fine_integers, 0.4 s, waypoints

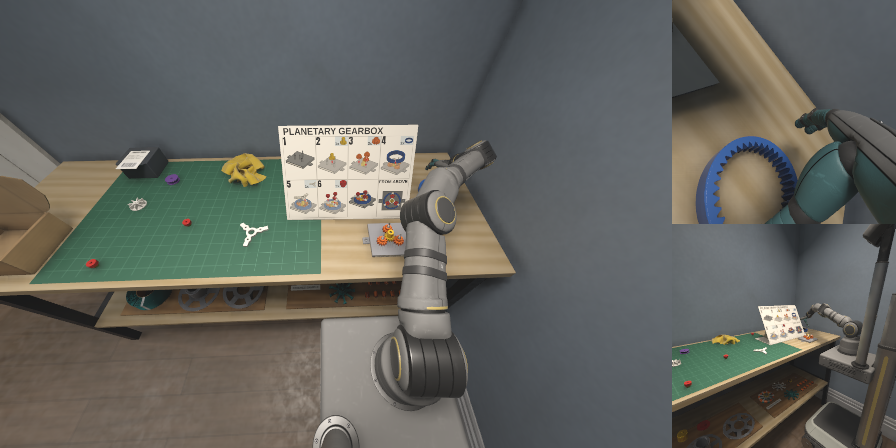R 632 -235 54, 0 0 -100, 99 13 0, 81, tips 12 -30 90, 18 107 93, 4 110 91. Base. Camera 15 155 616, 61 -2 -79, -4 -100 0
63182,-23549,5386,20657,23633,60,8060,1228,-3000,9046,1766,10667,9345,359,11013,9140,0,0,0

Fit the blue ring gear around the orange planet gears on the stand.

63273,-23934,4350,20657,23633,59,8060,1259,-2929,9092,1783,10721,9144,359,10863,9287,1,3,1
